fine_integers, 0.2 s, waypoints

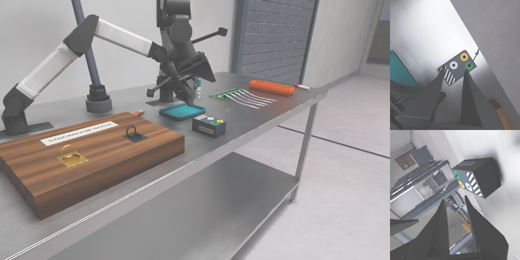R 376 166 102, 89 11 -44, -45 22 -86, 30. L 432 205 184, 28 35 -90, 78 -62 0, 30. Camera 992 -404 343, -66 64 -39, 68 73 4
37585,16577,10157,-13662,16063,-7241,3000,43221,20473,18362,-25942,-12569,-6052,2992

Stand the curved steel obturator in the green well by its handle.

done
